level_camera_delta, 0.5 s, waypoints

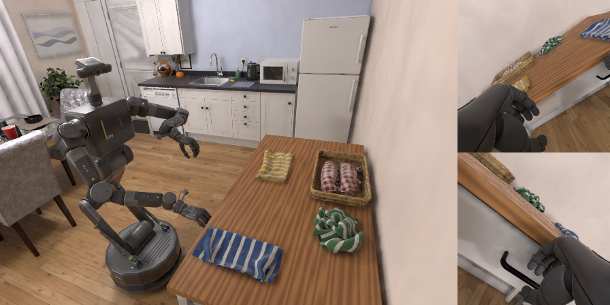R -157 887 898, 47 86 -19, 80 -51 -32, 25, tips 15 26 124, 21 67 125, 4 65 125, -12 68 122, -28 70 109. L -257 690 1251, 28 94 -21, -87 34 36, 32, tips 15 -24 124, 21 -70 126, 4 -70 125, -12 -71 121, -27 -72 109. Base. Camera 1674, -3 48 88, 100 6 0

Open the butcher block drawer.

R503523499501500501502t500500500i500500500m500503501r500500500l500500500 L503501499500500500499t500500500i500500500m500500500r500500500l500500500 B500500500
